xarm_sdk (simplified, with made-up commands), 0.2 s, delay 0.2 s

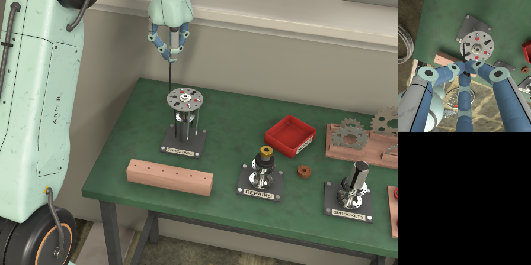R 448 -267 263, 0 0 -100, -42 -91 0, 0, tips 0 -7 146, 6 3 147, -8 4 146. Camera -463 -165 872, 72 -14 -68, -15 -99 4
arm.set_servo_cartesian([447.6, -266.6, 263.0, 179.9, 0.0, -24.7])
arm.set_gripper_position(0)
arm.move_thumb(0.0, -7.3, 146.3)
arm.move_index(6.4, 3.4, 146.6)
arm.move_middle(-7.8, 4.1, 146.5)

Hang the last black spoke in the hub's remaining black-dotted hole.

arm.set_servo_cartesian([447.8, -269.6, 257.3, 179.9, 0.0, -24.6])
arm.move_thumb(0.0, -3.4, 144.3)
arm.move_index(0.1, 0.2, 143.0)
arm.move_middle(-1.2, 0.7, 142.5)
